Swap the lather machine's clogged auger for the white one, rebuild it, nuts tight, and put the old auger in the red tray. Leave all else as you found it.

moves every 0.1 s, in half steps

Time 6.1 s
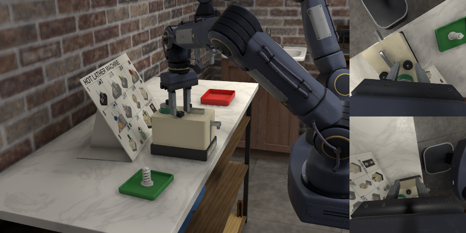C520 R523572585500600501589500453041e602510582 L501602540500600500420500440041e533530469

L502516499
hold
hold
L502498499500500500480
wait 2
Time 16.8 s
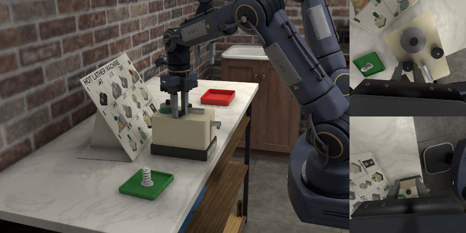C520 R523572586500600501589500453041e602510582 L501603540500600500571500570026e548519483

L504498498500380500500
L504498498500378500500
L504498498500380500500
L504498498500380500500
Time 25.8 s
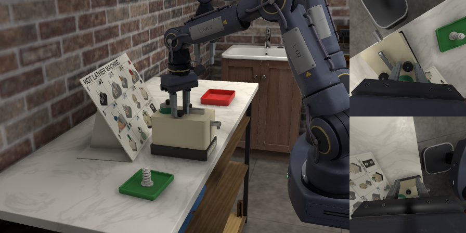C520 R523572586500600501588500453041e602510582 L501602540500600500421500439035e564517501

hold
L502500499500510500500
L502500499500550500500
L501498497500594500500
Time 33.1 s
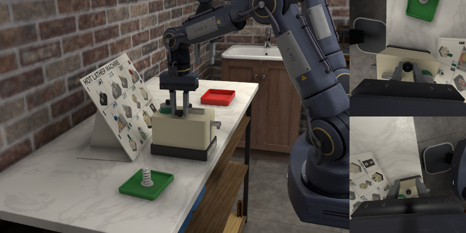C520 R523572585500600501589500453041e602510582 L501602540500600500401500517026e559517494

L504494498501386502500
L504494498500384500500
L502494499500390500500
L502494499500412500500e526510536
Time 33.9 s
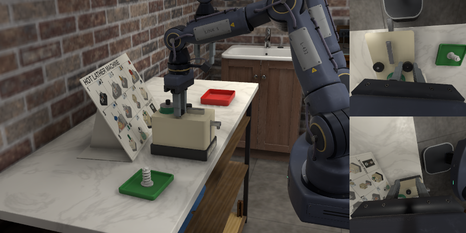C520 R523572586500600501588500453041e602510582 L501602540500600501458501409026e574524516

L502496499498486501500
hold
hold
L501480497e501502502
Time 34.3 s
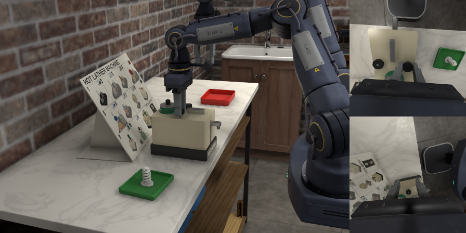C520 R523572586500600501589500453041e602510582 L501601540500600500463500407026e576528521

L502462495e504500500
L501464486500506500500e503492494
R500500496500504500500 L502478470500514500500e501484484
R493510483500522500500 L501488441500528500500e500474470
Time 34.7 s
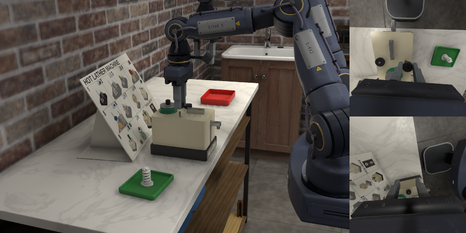C520 R523572586500600500588500453041e602510582 L502595538500600500459500409026e577526520

R485522467500544500500 L500492414500542500500e500464457
R476534450500566500500 L499494399500548500500
R468542440500580500500 L500496398500550500500
R466546436500588500500 L501500395500550500500
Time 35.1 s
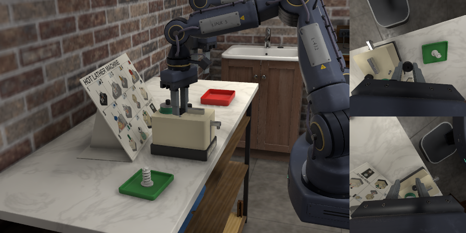C520 R518579577501600500559500419041e596511577 L501594518500600500431500427026e577518509

R468544440501584502500 L501502400500548500500
R478532455501564502500e471506461 L503506424498536501500
R486522469500544500500e477502435 L503508451497526499500
R488518477498536501500e479504405 L503508462497520499500
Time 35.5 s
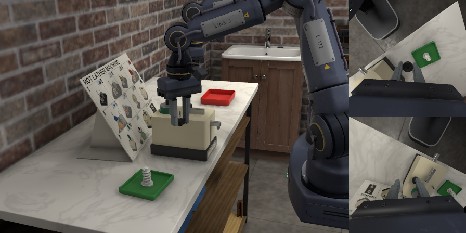C520 R513587567501600500513500401041e589512566 L501595502500600500414500450026e576512498

R488516477500534500500e479510391 L501508463500518500500
R490516476501534502500e474520387 L501512459501520502500
R489518474501536502500e470538378 L502534452500524500500
R487520475500538500500e461558371 L501560443500528500500
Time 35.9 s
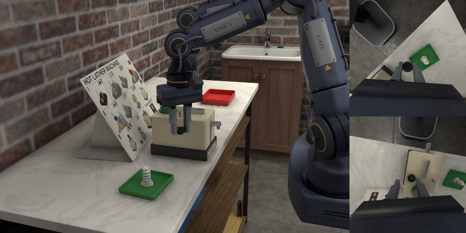C520 R510591561501600500487500401041e584517542 L501600493500600500407500464026e573511492

R489510483501526502500e470546414 L501580459500520500500
Re489520465 L501592481
L504596498
L503596501
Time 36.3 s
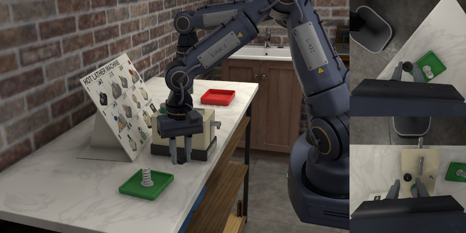C520 R508593559500600500476500403041e581522530 L501619487501600500404501472026e564514493

L502584499
L502568499
L503548501
L503530501501500502513
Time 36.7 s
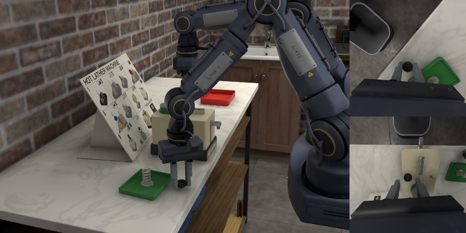C520 R508593559500600500476500403041e581522530 L501635487501600500404500472026e555520496

L503514501
hold
hold
hold
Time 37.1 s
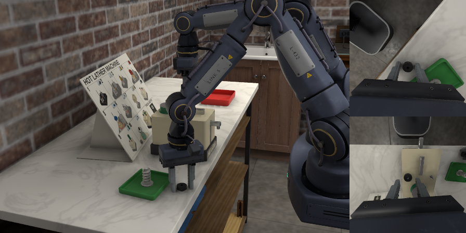C520 R508593559500600500476500403041e581522530 L501637487500600500404500472039e554521496

hold
hold
hold
L501496502
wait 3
R500522500e487516489 L503482501
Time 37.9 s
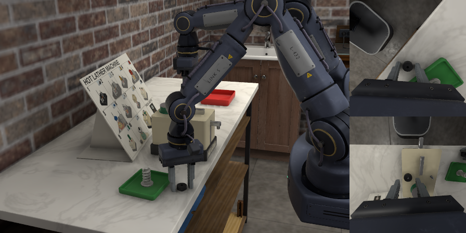C520 R508593559500600500476500403041e581522530 L501637487500600500404500472039e554520496

R497546499e477528478 L500462500500504500491
R500548500e479526482 L489448497500520500500
R503538501500500500480 L476438492500540500500
R503522501 L461424487500566500500
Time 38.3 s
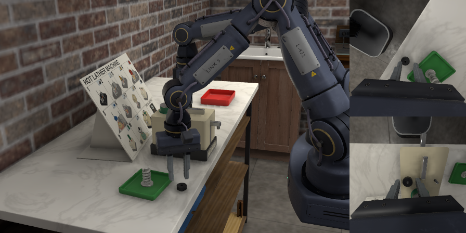C520 R508602559500600500476500403041e578527527 L498626487500600501401500487030e558517492

L450416483499586498500
L442410481498596501500
L440410480498598501500
L441412482500596500500e477502460
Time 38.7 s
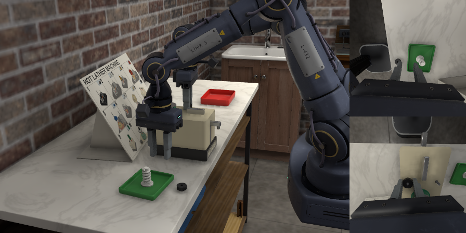C520 R508603559500600500476500403026e577527527 L486608483500600500415500552030e556513480

L441410482500596500500
L442412481500598500500
R503498501500500500493 L442412481500598500500
R503498501500500500504 L441410482500598500500
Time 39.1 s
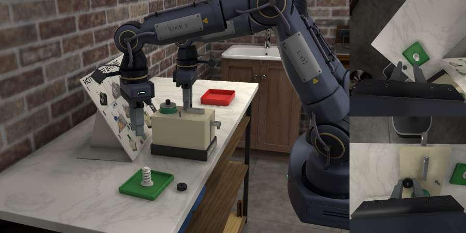C520 R508603559500600500476500403026e577527527 L473589478500600500472500596030e550516472

L444416484498592501500
L452428487498580501500
L468450490500560500500
L485474497500532500500
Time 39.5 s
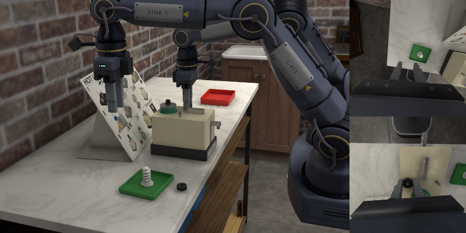C520 R508603559500600500476500403026e577527527 L462573475500600500529500596030e541522469

L496492502500510500500
hold
L504500503500500500500
hold
hold
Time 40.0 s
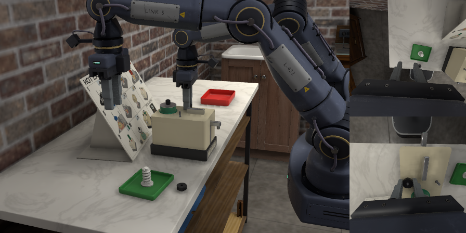C520 R508603559500600500476500403026e577527527 L461573475500600500534500594030e539523469

L503498501
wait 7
R503498501500452500500
R503498501500402500500
R503498501500378500500
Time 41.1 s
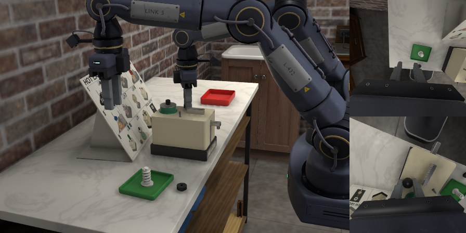C520 R508603559500600500522500402026e578525530 L461573475500600500534500594030e539523469

R503498501500376500500
R503498501499380498500
R503498501499378498500e503486539
R503498501497380499500
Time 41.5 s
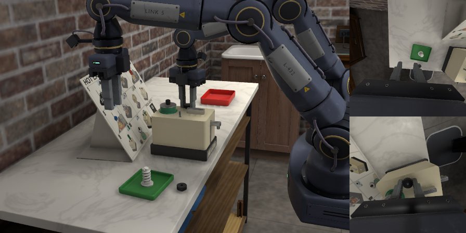C520 R508603559500600501590500457026e580520539 L461573475500600500533500594030e539523469

R503498501497378499500
R503498501498382501500
R503498501500382500500
R503498501500380500500
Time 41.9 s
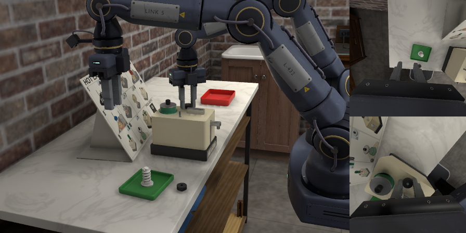C520 R508603559500600501590500544026e581517548 L461573475500600500534500594030e539523469

R503498501499378498500e499496537
R503498501499380498500
R503498501500378500500
R503498501500380500500
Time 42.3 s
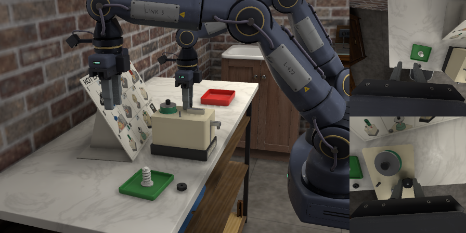C520 R508603559500600500523500597026e581516557 L461573475500600500534500594030e539523469

R503498501500380500500
R503498501500378500500
R503498501500378500500e495504530
R503498501500378500500
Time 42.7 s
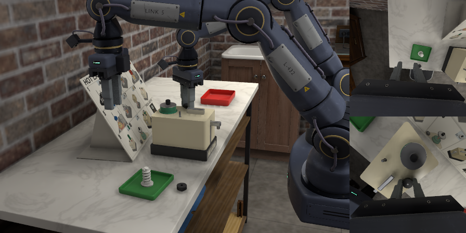C520 R508603559500600500438500578026e582516564 L461572475500600500534500594030e539523469

R503498501500380500500
R503498501500378500500
R503498501500376500500
R503498501500380500500
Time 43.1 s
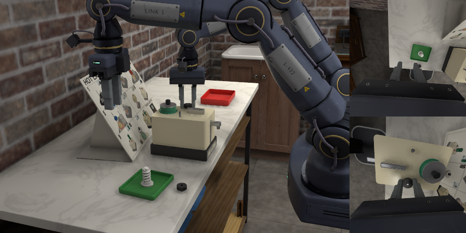C520 R508603559500600500400500500026e581518571 L461573475500600500534500594030e539523469

R503498501500380500500
R503498501500378500500
R503498501500378500500e493512522
R503498501500380500500
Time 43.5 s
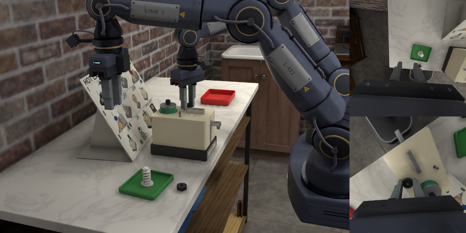C520 R508603559500600500437500422026e581520578 L461572475500600500534500594030e539523469

R503498501500386500510
R503498501500428500509
hold
hold
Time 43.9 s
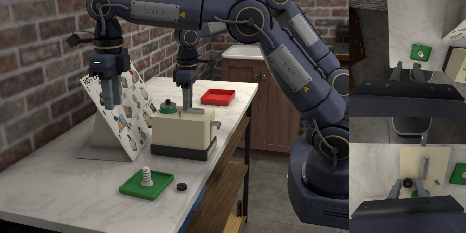C520 R508603559500600500476500403036e580521581 L461572475500600500534500594030e539523469

R503498501500508500500
R503498501500550500500
R502498499500594500500
R502498499500618500500
